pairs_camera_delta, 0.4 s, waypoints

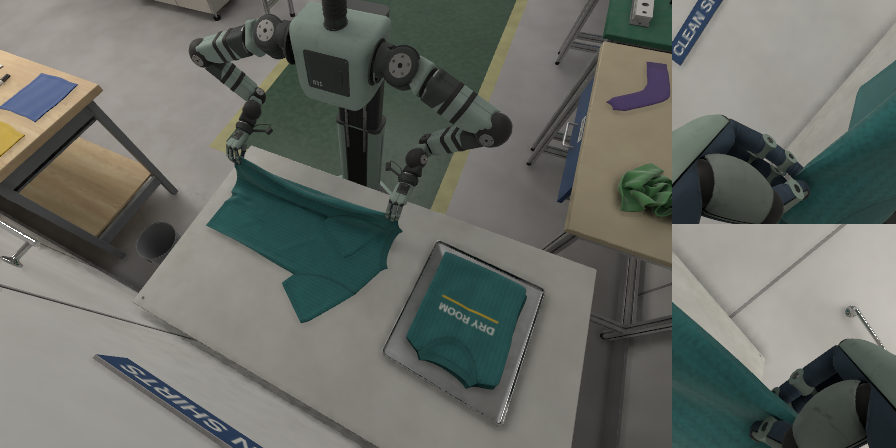R -376 -236 1203, -17 81 56, -41 45 -79, 0, tips 13 24 104, 18 37 104, 3 37 105, -11 38 102. L 182 -28 1047, -16 81 57, 41 -47 78, 0, tips 14 -36 102, 19 -49 105, 2 -48 105, -10 -43 102. Base. Camera 1859, -8 -46 -89

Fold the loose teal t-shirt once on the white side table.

R: position x=+24 y=-18 z=+59 rotation rx=+0.3 ry=+0.1 rz=-0.1 thumb thumb_x=+5 thumb_y=+35 thumb_z=-18 index index_x=-4 index_y=-19 index_z=-12 middle middle_x=+1 middle_y=-9 middle_z=-6 | L: position x=+24 y=-18 z=+59 rotation rx=+0.1 ry=+0.0 rz=+0.0 thumb thumb_x=+4 thumb_y=-29 thumb_z=-19 index index_x=-3 index_y=+22 index_z=-11 middle middle_x=+2 middle_y=+11 middle_z=-6 ring ring_x=+0 ring_y=+0 ring_z=+0 | base forward=+0 left=+0 turn_left=+0.0
